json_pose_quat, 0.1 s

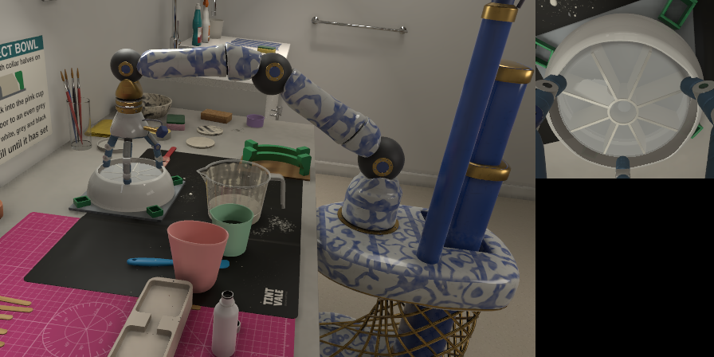R 668 60 77, 0 0 -100, 72 69 -1, 132, tips 0 -75 148, 61 36 147, -67 36 150. Base. Camera 294 1059 549, 3 -91 -41, -99 -8 10
{"arm": {"position": [0.668, 0.060, 0.077], "rotation": [0.001, -0.394, -0.919, 0.002], "gripper": 0.132, "thumb": [0.000, -0.075, 0.148], "index": [0.061, 0.036, 0.147], "middle": [-0.067, 0.036, 0.150]}, "base": [0.000, 0.000, 0.000]}

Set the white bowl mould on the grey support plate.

{"arm": {"position": [0.668, 0.060, 0.078], "rotation": [0.000, -0.394, -0.919, 0.001], "gripper": 0.142, "thumb": [0.000, -0.075, 0.146], "index": [0.067, 0.036, 0.143], "middle": [-0.080, 0.043, 0.140]}}
